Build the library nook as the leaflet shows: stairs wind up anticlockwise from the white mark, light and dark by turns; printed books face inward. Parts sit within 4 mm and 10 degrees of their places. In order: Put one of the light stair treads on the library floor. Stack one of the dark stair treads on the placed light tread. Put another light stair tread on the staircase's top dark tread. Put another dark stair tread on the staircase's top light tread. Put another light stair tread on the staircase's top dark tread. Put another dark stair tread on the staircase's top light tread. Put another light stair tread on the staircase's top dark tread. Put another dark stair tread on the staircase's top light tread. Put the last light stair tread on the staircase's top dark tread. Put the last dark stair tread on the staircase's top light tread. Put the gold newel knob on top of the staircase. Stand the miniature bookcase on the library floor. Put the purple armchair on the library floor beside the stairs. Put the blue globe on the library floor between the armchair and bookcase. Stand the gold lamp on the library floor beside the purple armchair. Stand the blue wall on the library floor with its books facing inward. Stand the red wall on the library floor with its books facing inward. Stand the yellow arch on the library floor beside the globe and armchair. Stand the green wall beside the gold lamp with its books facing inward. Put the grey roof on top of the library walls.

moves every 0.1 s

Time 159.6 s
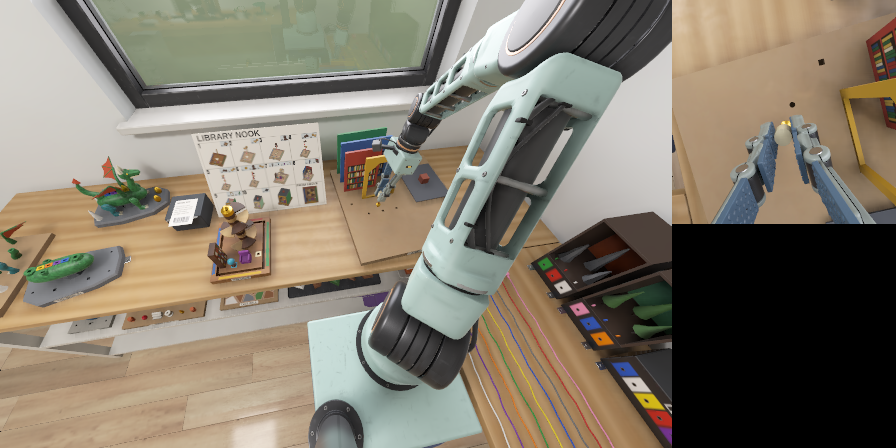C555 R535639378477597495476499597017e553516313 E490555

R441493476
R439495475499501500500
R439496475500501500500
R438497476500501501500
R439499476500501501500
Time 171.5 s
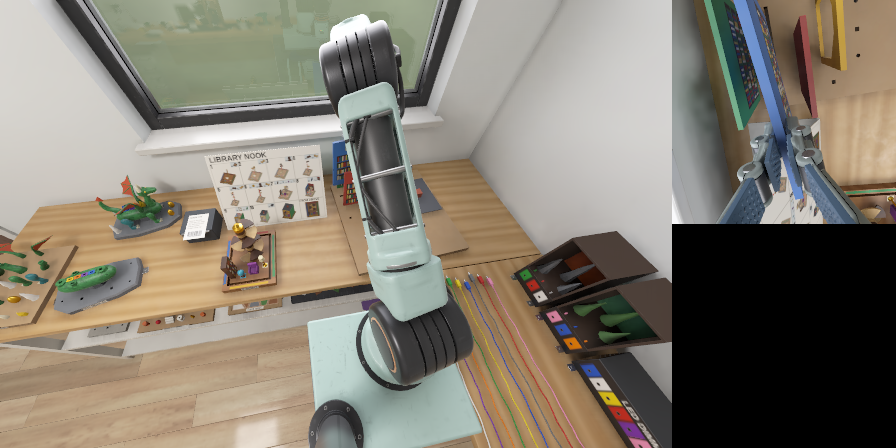C555 R508619420499600501536501407007e507532332 E490555

R461461477499485499500e487479477
R459464477499483500500
R458468477499483500500
R456472477500483500500
R454475477500482500500
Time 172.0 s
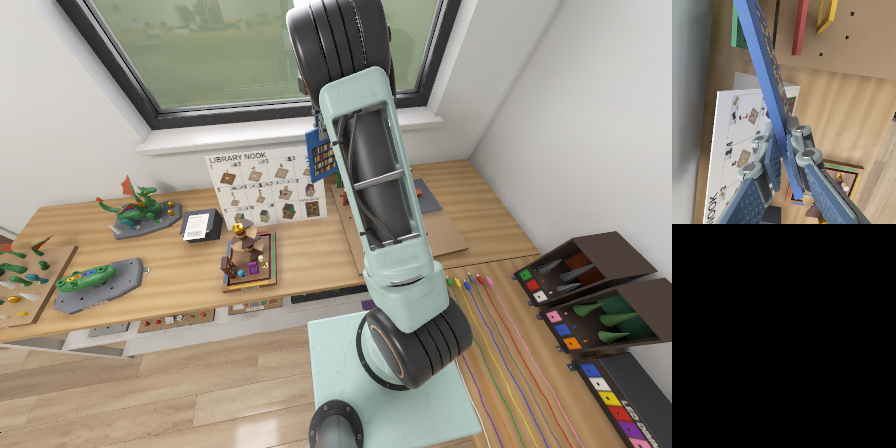C555 R486601407500600501562500422007e501522320 E490555

R454478477500481500500
R453481477500481500500
R452485476499481500500
R451487476499481501500
R452491475500481500500
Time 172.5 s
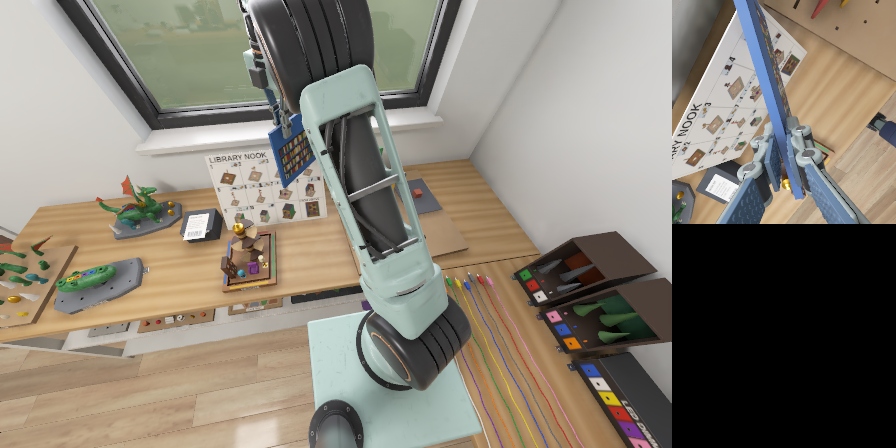C555 R460591394500600500586500449007e494520313 E490555

R451493474500481500500
R452496472500481500500
R452500472500482501500
R452503471500482501500
R453506470500483500500
